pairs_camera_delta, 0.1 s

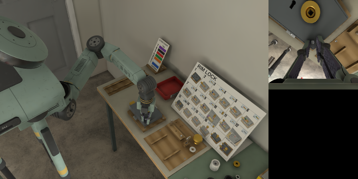R 61 152 1302, 2 70 71, 97 16 -18, 16. Base. Camera 1106, -1 -70 -72

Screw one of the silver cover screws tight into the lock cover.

position x=-1 y=+0 z=+0 rotation rx=+0.1 ry=+4.8 rz=+5.0 grip=-9 | base forward=+0 left=+0 turn_left=+0.0
